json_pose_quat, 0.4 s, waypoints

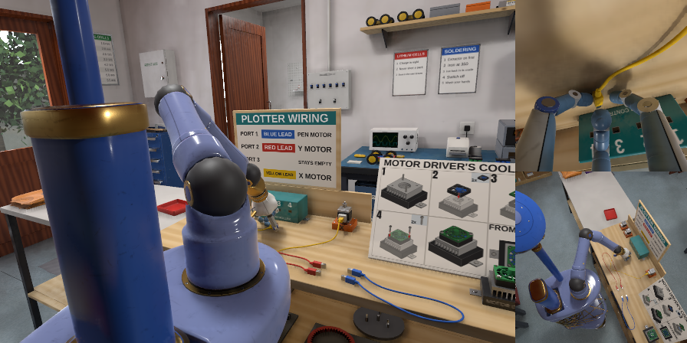R 580 173 18, 53 -2 -85, 62 68 38, 27, tips 0 -22 140, 20 11 147, 18 -10 95. Base. Camera -386 -362 485, 83 51 -24, 51 -86 -6
{"arm": {"position": [0.580, 0.173, 0.018], "rotation": [0.258, 0.384, 0.880, 0.103], "gripper": 0.027, "thumb": [0.000, -0.022, 0.140], "index": [0.020, 0.011, 0.147], "middle": [0.018, -0.010, 0.095]}, "base": [0.000, 0.000, 0.000]}

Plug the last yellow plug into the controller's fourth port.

{"arm": {"position": [0.581, 0.173, 0.018], "gripper": 0.012, "thumb": [0.000, -0.008, 0.140], "index": [0.009, 0.005, 0.143]}}
